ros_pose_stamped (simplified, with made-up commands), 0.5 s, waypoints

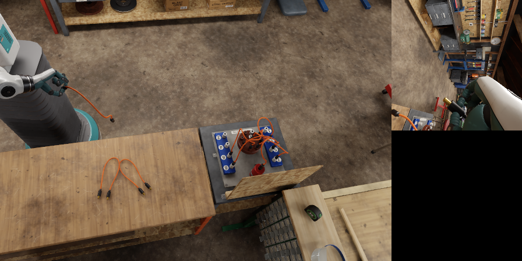R 449 -320 1380, 74 -7 -67, 16 98 8, 2, tips 20 36 105, 18 60 107, 7 45 62, -10 43 56, -22 42 51. Base. Camera 881 -977 2387, 8 45 -89, 99 3 10
pose: {position: {x: 0.4487, y: -0.3201, z: 1.3798}, orientation: {x: 0.091, y: 0.910, z: 0.003, w: 0.403}}
gripper: {position: 0.0018}
thumb: {thumb_x: 0.0201, thumb_y: 0.0359, thumb_z: 0.1054}
index: {index_x: 0.0182, index_y: 0.0604, index_z: 0.1067}
middle: {middle_x: 0.0066, middle_y: 0.0450, middle_z: 0.0624}
ring: {ring_x: -0.0098, ring_y: 0.0431, ring_z: 0.0561}
little: {little_x: -0.0219, little_y: 0.0422, little_z: 0.0511}
base: {forward: 0.0000, left: 0.0000, turn_left: 0.000}

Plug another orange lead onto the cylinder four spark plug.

pose: {position: {x: 0.4406, y: -0.2376, z: 1.4193}, orientation: {x: -0.132, y: 0.851, z: 0.167, w: 0.481}}
gripper: {position: 0.0000}
thumb: {thumb_x: 0.0224, thumb_y: 0.0617, thumb_z: 0.0882}
index: {index_x: 0.0265, index_y: 0.0304, index_z: 0.0798}
middle: {middle_x: 0.0067, middle_y: 0.0450, middle_z: 0.0624}
ring: {ring_x: -0.0099, ring_y: 0.0433, ring_z: 0.0560}
little: {little_x: -0.0214, little_y: 0.0417, little_z: 0.0513}
base: {forward: -0.0001, left: -0.0002, turn_left: 0.000}
